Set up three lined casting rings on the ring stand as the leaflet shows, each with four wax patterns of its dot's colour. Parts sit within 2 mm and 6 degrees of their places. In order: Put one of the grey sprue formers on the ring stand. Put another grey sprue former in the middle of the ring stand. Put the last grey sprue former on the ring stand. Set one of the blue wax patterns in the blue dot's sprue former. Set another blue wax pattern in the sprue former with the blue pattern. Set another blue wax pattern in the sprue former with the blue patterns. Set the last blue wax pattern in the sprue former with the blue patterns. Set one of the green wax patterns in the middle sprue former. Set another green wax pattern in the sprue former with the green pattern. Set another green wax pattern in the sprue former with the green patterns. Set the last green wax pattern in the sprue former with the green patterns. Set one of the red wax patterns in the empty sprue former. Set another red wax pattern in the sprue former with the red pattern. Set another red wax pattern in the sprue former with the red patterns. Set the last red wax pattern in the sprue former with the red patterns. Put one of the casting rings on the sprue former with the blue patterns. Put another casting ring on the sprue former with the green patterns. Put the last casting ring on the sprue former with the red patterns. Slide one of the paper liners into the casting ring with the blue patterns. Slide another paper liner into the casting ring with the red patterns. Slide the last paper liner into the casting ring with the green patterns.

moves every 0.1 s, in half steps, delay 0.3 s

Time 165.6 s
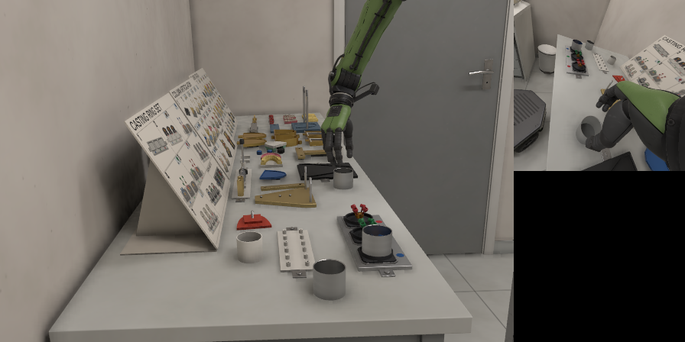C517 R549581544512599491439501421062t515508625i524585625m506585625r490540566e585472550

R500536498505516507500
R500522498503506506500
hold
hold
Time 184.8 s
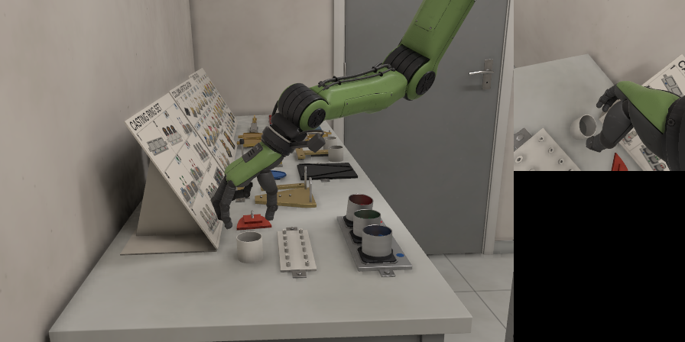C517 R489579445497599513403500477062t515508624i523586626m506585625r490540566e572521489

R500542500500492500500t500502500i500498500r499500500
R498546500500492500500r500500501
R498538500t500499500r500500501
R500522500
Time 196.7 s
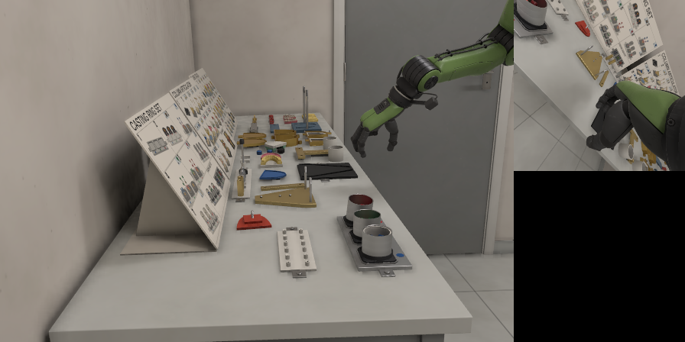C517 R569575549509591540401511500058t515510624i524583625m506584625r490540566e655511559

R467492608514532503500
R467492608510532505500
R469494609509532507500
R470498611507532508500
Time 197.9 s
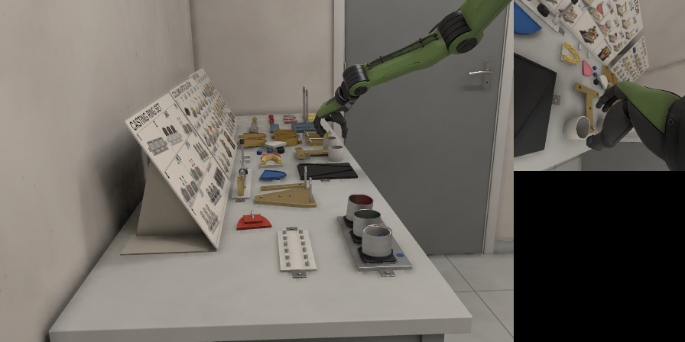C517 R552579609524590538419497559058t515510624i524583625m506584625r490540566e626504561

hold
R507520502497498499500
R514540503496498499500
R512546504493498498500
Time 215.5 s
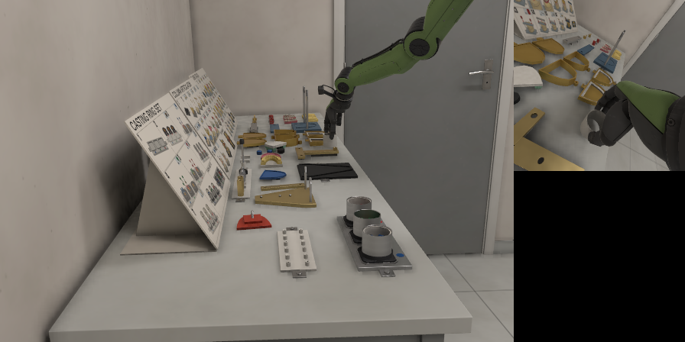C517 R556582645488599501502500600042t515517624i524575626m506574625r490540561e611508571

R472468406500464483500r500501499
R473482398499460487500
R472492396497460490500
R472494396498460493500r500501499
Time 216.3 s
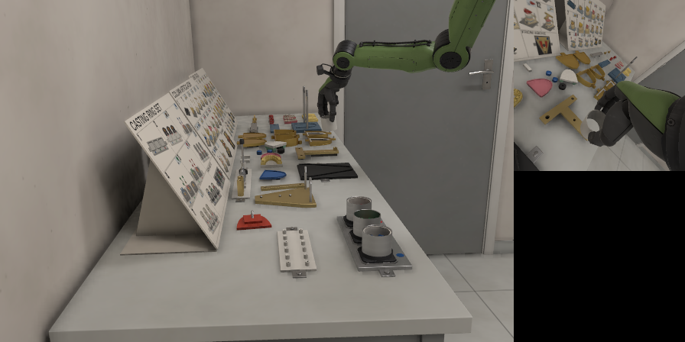C517 R549565614502600501468500595042t515517624i524574626m506574625r490542558e625517560

R472500396495466504500
R475500395495468504500
R475498395495468504500
R475500395494468505500
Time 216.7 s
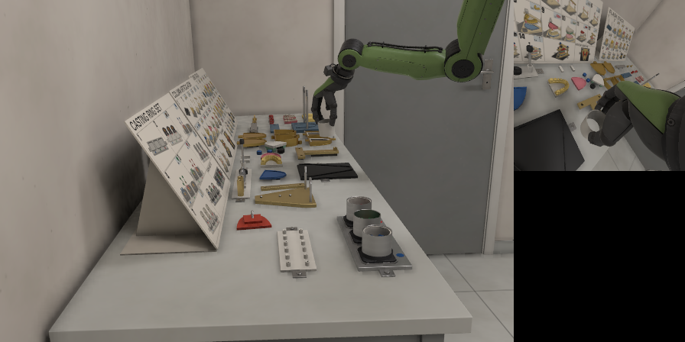C517 R544564592502600499444502583042t515517624i524574626m506574625r490542557e628523550

R475500395495470506500
R478500395492472507500
R478498397492474507500
R478496402494474508500
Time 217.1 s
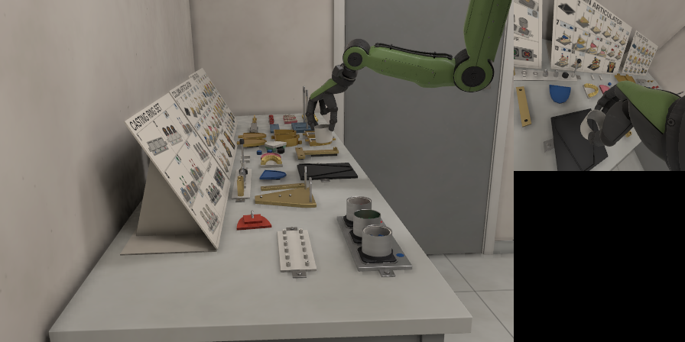C517 R538564570499600496426502567042t515517624i524574626m506574625r490542557e628528536

R480496419495478506500
R486496438496484505500
R493498465
R497500488
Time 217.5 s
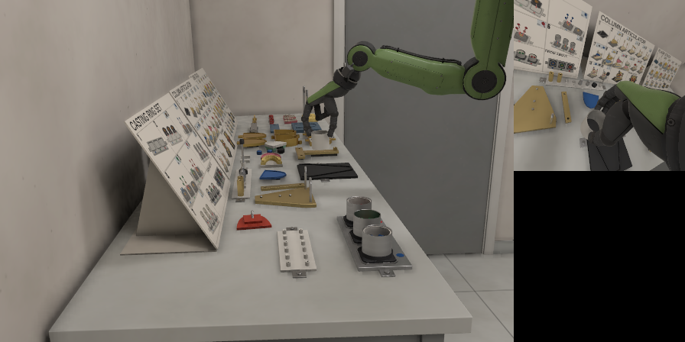C517 R534563549495600491414500551042t515517624i524574626m506574625r490542557e627530520

hold
R498500499
hold
R500500497500500500500
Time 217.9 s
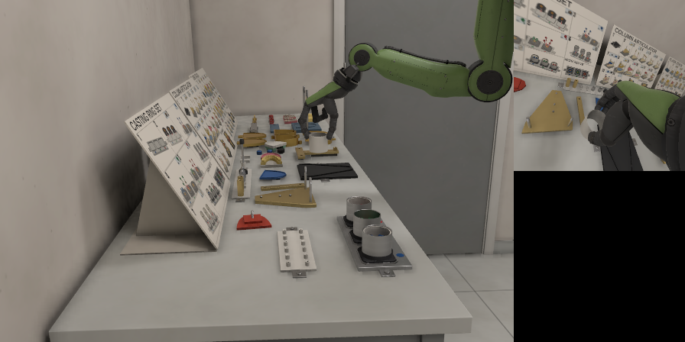C517 R533563543494599490412500547042t515517624i524574626m506574625r490542557e626530517

R500500497
R500502497
hold
hold
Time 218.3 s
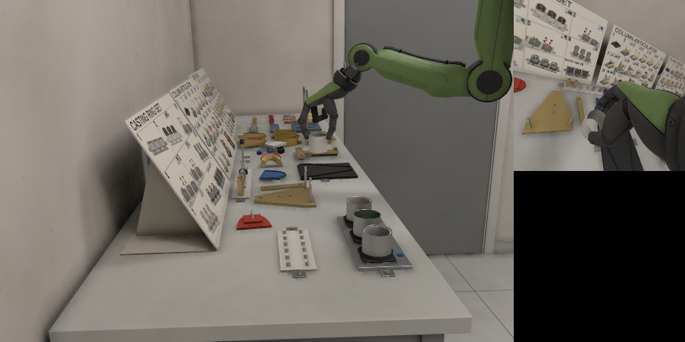C517 R532563543494599490412500547042t515517624i524574626m506574625r490542557e626530516

Rt502507499
hold
B499500503
B496500511
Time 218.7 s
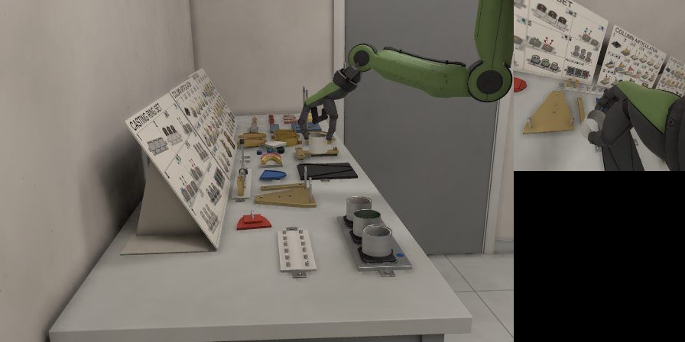C517 R532563543494599489412500547042t515517624i524574626m506574625r490542557e626530516

B492500523
R500498497500500500500 B488500535
Rt499507499 B484499546
B480499556
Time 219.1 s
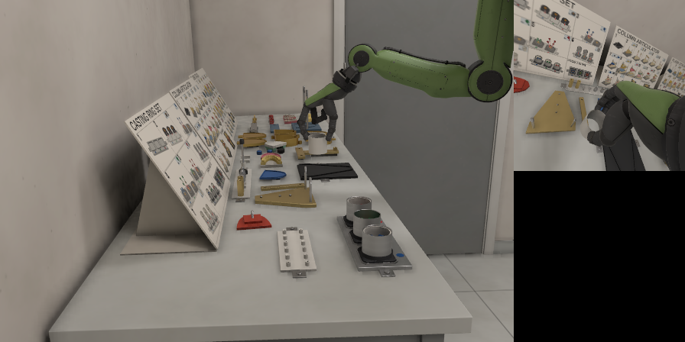C517 R531564539495599489410500544042t516517624i524574626m506574625r490542557e626530516

B478499563
B476498569
B474498575
R499500498 B472498578
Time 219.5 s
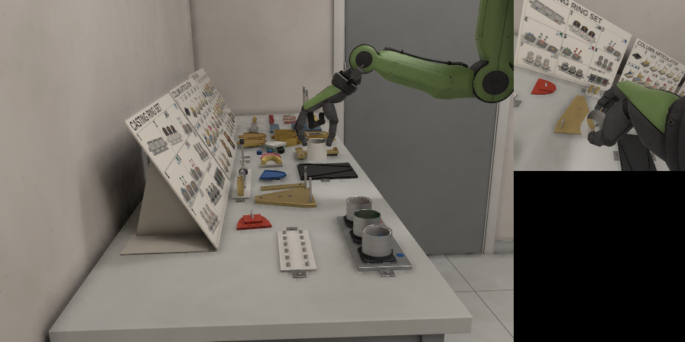C517 R529563520497599488404500529042t515517624i524574626m506574625r490542557e626530512

B472498578
B473498577
B474498574
R500500500 B476498570
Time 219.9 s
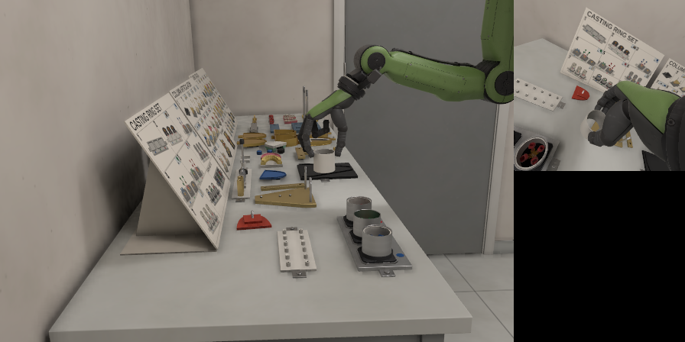C517 R532563493499599488400500506042t515517624i524574626m506574625r490542557e628530508

B478498563
B481499554
R500500500 B484499544
B488499535
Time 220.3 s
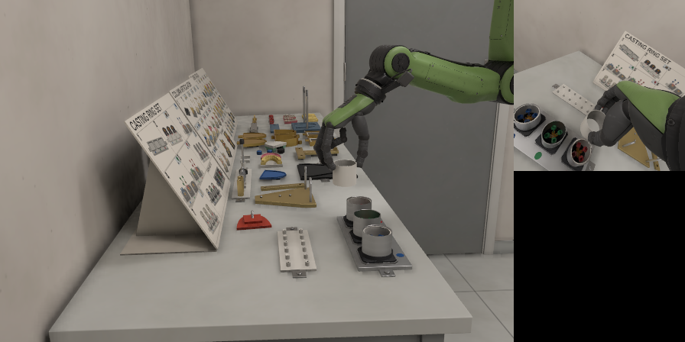C517 R540563469502599488401500485042t515517624i524574626m506574625r490542557e630530504

B492499524
R498502500 B497500511
R498502502
hold
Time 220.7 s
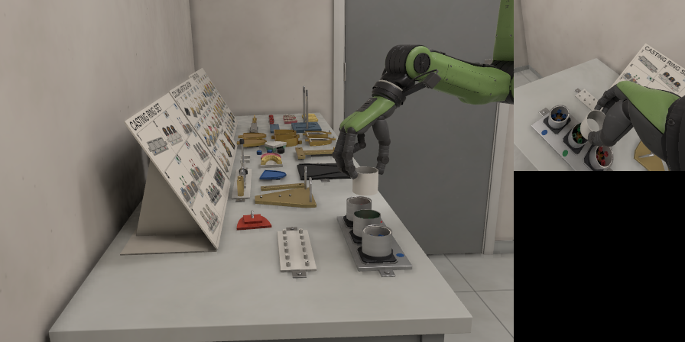C517 R546563458503599488403500475042t515517624i524574626m506574625r490542557e632530502

hold
hold
R502518500498502500500
R502538498
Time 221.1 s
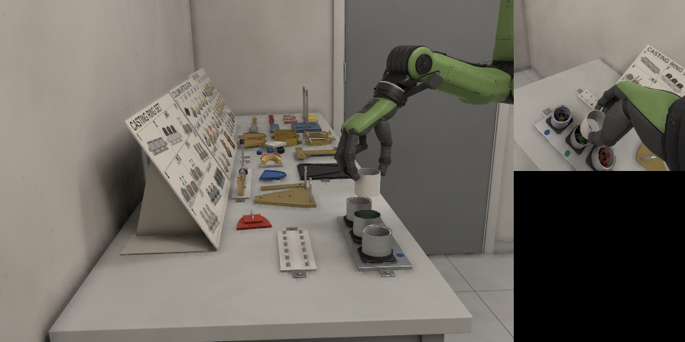C517 R545563458503599489403500474042t515517624i524574626m506574625r490542557e632530503

R502544498498502498500
R500534500
R500520500
hold
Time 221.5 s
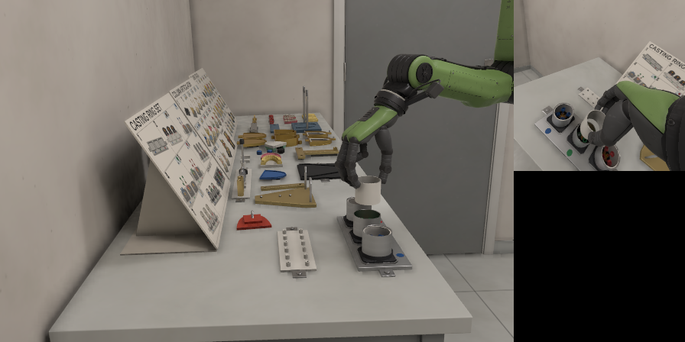C517 R546569458503599487403500476042t515517624i524574626m506574625r490542557e633530503

R500500500500500500500
hold
hold
hold
R498500502
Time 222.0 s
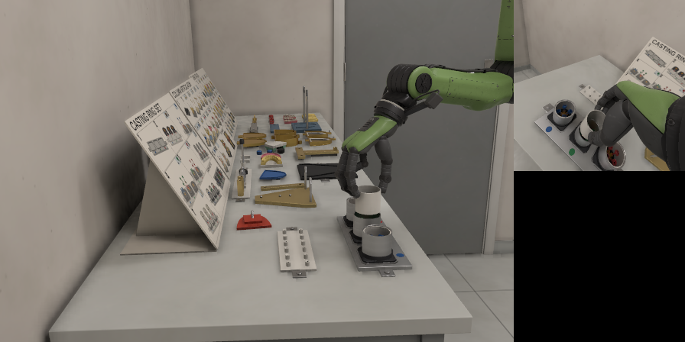C517 R546572458503599487403500476042t515517624i524574626m506574625r490542557e633530503

R498498502
hold
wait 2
R502502498504494501500
R502504498509488502500
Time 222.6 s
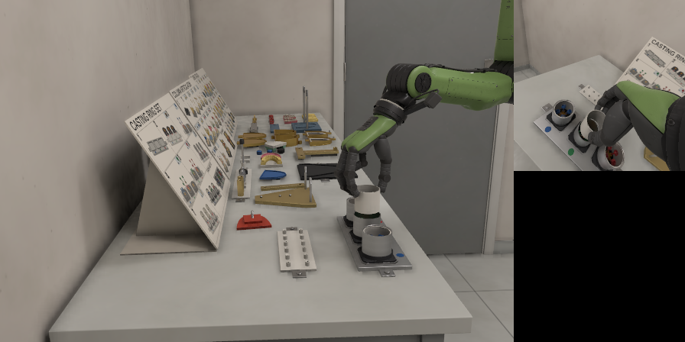C517 R545572458503599487403500476042t515517624i524574626m506574625r490542557e633530503

R501506496509486502500
R501506494509486502500
R501506496508488500500
R500504498506490501500
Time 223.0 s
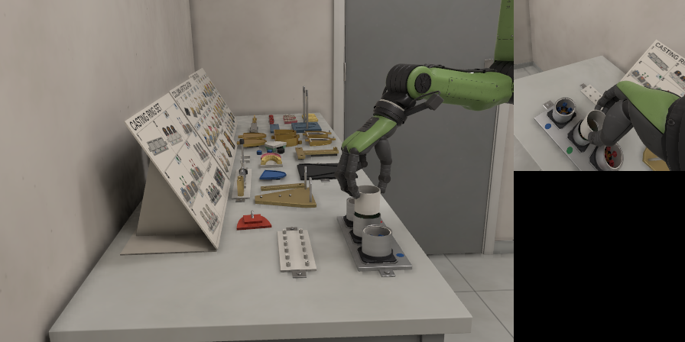C517 R546573458503600492405500469042t515517624i524574626m506574625r490542557e633530502

R500504498
R502504498
R502504498
R501502496
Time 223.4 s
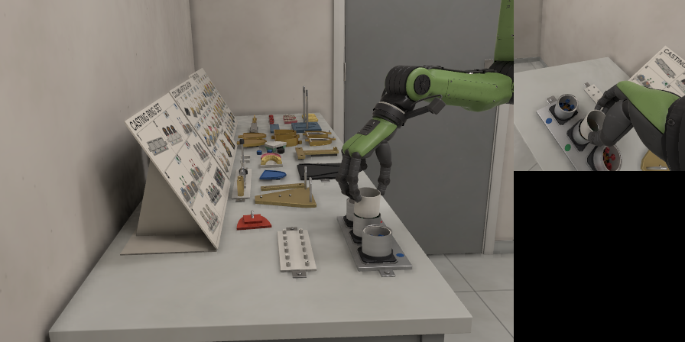C517 R546574458502600497407501463042t515517624i524574626m506574625r490542557e632530501

R500502500494510499500
R499504506487520498500
R500506508487520498500
R499506506491514498500
